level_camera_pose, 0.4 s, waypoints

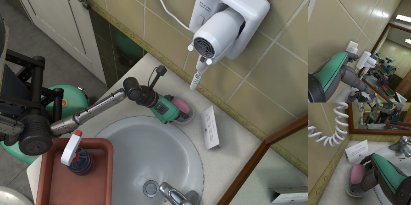R 139 947 361, 47 80 37, 62 0 -78, 50, tips 15 2 125, 15 89 126, 6 45 63, -10 42 56, -22 42 51. L -120 485 609, 36 24 -90, -90 33 -28, 96, tips 15 12 123, 21 -106 124, 4 -106 125, -13 -107 122, -28 -104 102. Camera 1005, 5 93 37, 100 -5 0
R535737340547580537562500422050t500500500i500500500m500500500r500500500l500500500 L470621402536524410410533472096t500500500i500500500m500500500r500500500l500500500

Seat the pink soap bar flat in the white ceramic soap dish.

R535739340547581537562500422035t500511501i500489501l501499501
